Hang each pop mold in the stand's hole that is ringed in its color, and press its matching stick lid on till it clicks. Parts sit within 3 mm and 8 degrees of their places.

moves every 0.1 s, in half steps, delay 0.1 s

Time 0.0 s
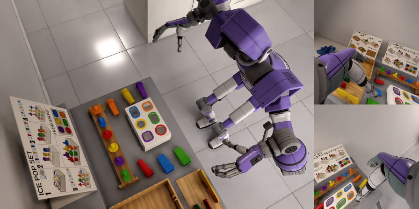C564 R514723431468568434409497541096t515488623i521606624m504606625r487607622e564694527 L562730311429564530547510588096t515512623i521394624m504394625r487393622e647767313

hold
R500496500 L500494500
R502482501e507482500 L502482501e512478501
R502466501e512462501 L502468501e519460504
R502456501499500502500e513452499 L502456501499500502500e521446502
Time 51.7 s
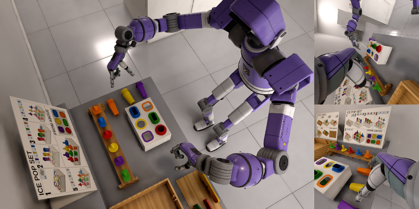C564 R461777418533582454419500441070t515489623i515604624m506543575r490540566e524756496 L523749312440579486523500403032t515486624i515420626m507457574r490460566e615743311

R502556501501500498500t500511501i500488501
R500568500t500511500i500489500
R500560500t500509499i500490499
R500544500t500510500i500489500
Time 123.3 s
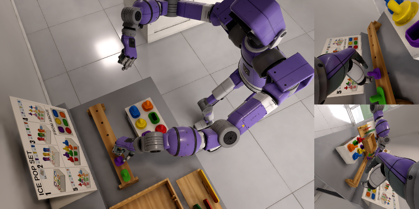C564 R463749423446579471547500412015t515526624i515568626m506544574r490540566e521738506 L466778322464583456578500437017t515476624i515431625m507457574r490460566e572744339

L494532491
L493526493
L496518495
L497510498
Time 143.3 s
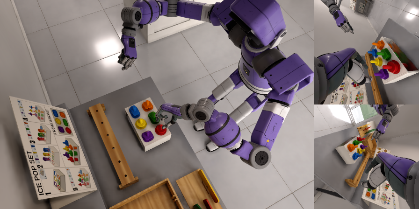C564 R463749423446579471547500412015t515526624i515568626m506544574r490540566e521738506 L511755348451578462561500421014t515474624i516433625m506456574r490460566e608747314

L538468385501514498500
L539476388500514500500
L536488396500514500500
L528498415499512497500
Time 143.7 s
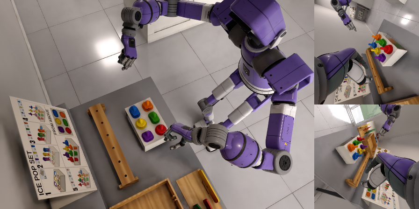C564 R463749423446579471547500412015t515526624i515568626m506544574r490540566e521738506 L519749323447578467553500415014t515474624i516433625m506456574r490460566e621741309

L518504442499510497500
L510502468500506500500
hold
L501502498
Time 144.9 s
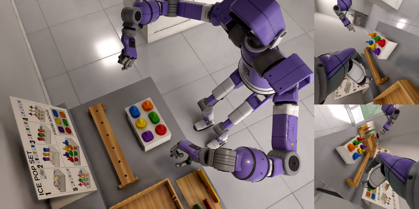C564 R463749423446579471547500412015t515526624i515568626m506544574r490540566e521738506 L523749312446579471547500412014t515474624i516433625m506456574r490460566e624740308

done
